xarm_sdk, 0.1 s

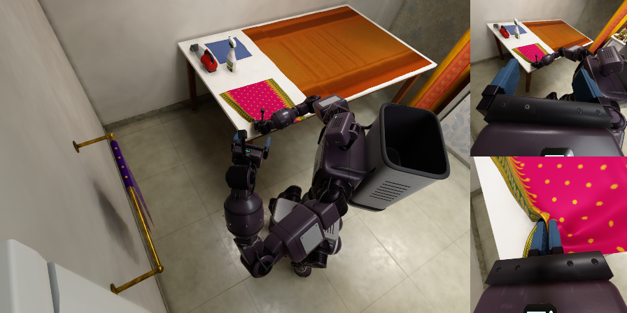R 512 -479 839, 40 -71 -58, -87 -49 0, 6. L 442 233 1509, 0 -99 -14, -100 -1 7, 94. Camera 383 812 2215, 11 -57 -81, -96 -28 7
right.set_servo_cartesian([512.4, -478.7, 839.3, -179.6, -54.3, -60.7])
right.set_gripper_position(58)
left.set_servo_cartesian([442.1, 232.7, 1509.4, 153.8, -80.8, -63.4])
left.set_gripper_position(850)

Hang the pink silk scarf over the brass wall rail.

right.set_servo_cartesian([510.6, -478.1, 866.9, -179.8, -54.1, -60.6])
right.set_gripper_position(20)
left.set_servo_cartesian([442.5, 233.1, 1535.8, 153.2, -80.8, -62.8])
